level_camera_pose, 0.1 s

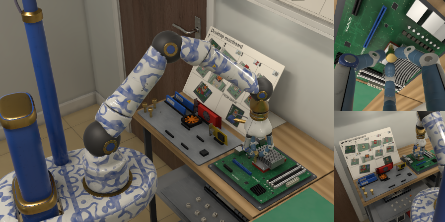R 258 1138 1366, -1 100 0, 80 1 60, 20, tips 0 -15 145, 18 9 146, -15 10 147. Base. Camera 1212, -2 57 82, 100 4 0
R564785592499600500580501560020t500500500i500500500m500500500 B500500500

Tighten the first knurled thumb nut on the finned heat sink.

R564784592499600500544500590018t500499501i496497498m501499500
